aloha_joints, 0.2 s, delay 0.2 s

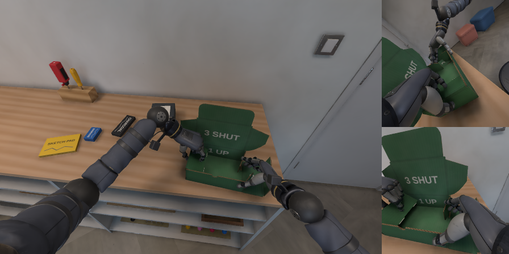R joints 3 39 -29 120 22 -41 70, 481 -113 63, 20 67 -72, 98 -18 10, 86, tips 15 -2 126, 27 105 124, 4 93 126, -13 95 121, -28 95 107. L joints 36 23 -33 87 76 -83 -58, 511 71 64, 0 -14 -99, 3 99 -14, 25, tips 15 -17 124, 15 -71 125, 6 -43 70, -10 -41 62, -21 -40 56. Torso joints 757. Base. Camera 127 16 622, 70 13 -70, 18 -98 0
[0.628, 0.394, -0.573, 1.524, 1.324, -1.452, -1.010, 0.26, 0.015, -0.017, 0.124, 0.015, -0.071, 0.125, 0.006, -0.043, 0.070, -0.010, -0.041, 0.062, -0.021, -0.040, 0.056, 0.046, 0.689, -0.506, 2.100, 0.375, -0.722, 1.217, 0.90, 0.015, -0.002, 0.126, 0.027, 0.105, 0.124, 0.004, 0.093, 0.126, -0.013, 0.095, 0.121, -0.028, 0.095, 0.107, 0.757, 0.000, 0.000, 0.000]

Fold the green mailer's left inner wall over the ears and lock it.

[0.632, 0.385, -0.561, 1.469, 1.365, -1.455, -1.080, 0.00, 0.016, -0.040, 0.119, 0.017, -0.056, 0.121, 0.006, -0.044, 0.066, -0.010, -0.042, 0.059, -0.021, -0.041, 0.053, 0.065, 0.688, -0.521, 2.074, 0.402, -0.740, 1.213, 0.73, 0.015, 0.007, 0.127, 0.021, 0.097, 0.127, 0.004, 0.093, 0.126, -0.013, 0.095, 0.121, -0.028, 0.095, 0.107, 0.757, 0.000, 0.000, 0.000]
